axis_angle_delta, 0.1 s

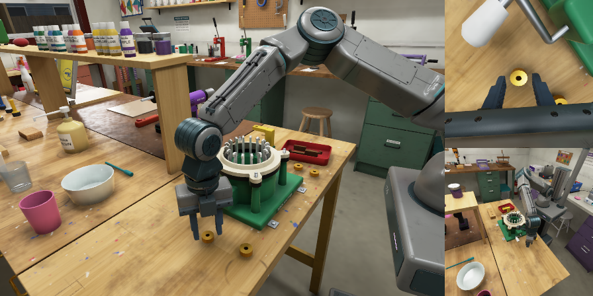R 546 268 891, 0 0 -100, -77 -64 0, 41. Camera 316 643 1312, 39 -80 -44, -91 -42 -4

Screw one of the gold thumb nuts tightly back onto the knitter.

position: 0.1 -0.1 -1.3; rotation: -0.43 -0.73 0.53 0.1
